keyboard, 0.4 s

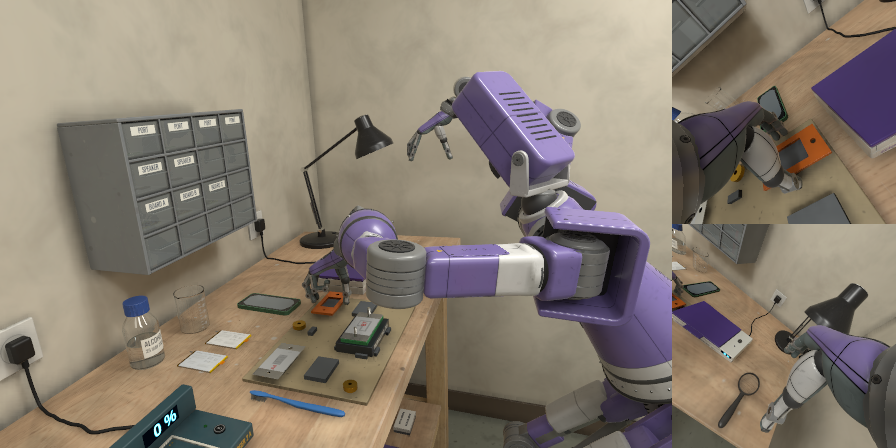R 280 184 1387, 0 100 0, -96 0 29, 96, tips 15 -12 123, 21 106 124, 4 106 125, -13 107 122. L -50 462 1007, 0 100 1, 93 0 -38, 67, tips 15 -6 125, 24 -88 125, 6 -88 125, -10 -40 66. Base. Camera 497, -2 26 96, 100 8 0

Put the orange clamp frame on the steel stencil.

L> a1 f7 x2 thumb 0 -2 0 index 0 2 0 middle 0 4 0
